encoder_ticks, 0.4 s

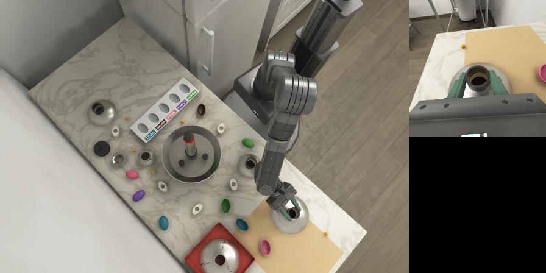R joints -44 48 90 90 42 54, 357 494 55, -11 83 -55, 99 12 0, 45. Torso joints 412. Camera 672 336 1266, -17 -24 -96, -81 59 0
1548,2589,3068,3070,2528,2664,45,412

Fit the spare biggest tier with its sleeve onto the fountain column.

1548,2593,3068,3073,2528,2660,62,412
